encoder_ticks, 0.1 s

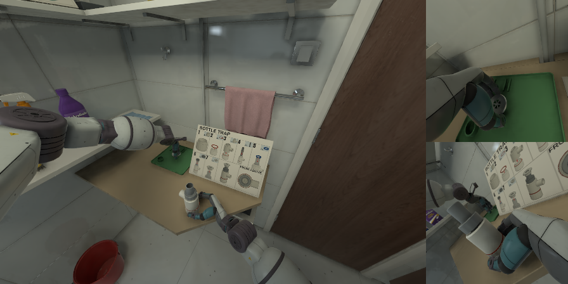R joints 33 23 -43 109 -143 22 -116, 574 156 26, -2 95 -30, 100 2 0, 58, tips 22 19 153, 29 97 155, 6 98 155. L joints 116 41 -122 72 59 -41 75, 927 367 39, 1 0 -100, -94 -33 -1, 50, tips 21 -21 153, 34 -92 155, 9 -92 154. Torso joints 461. Base. Camera 213 12 657, 81 11 -57, 14 -99 0
2420,2313,1555,3293,420,2302,733,58,22,19,153,29,97,155,6,98,155,3365,2510,664,2864,2720,1578,2901,50,21,-21,153,34,-92,155,9,-92,154,461,0,0,2048

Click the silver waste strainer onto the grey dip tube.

2427,2319,1545,3285,431,2292,728,43,22,55,144,29,73,151,6,85,152,3408,2549,647,2938,2734,1607,2829,35,22,-30,152,33,-86,153,9,-88,153,462,0,0,2048
